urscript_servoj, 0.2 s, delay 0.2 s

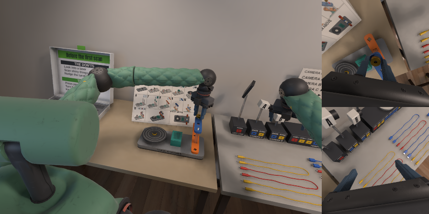R joints 115 85 -90 107 -108 102 -135, 653 -711 255, 32 -35 -88, -53 -84 14, 110. L joints 107 -4 -89 77 106 -93 41, 702 -327 189, 0 1 -100, -65 -76 0, 35. Torso joints 478. Base. Camera -105 -267 679, 85 16 -50, 21 -98 6
servoj([2.0101, 1.4899, -1.5685, 1.8648, -1.8842, 1.7726, -2.3521]) # right
rq_move(0) # right
servoj([1.8672, -0.0716, -1.5583, 1.3385, 1.8560, -1.6274, 0.7105]) # left
rq_move(174) # left
set_torso([0.478])
set_base([0.000, 0.000, 0.0000])

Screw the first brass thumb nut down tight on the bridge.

servoj([1.9207, -0.0728, -1.6264, 1.3371, 1.9286, -1.5730, 1.5805]) # left
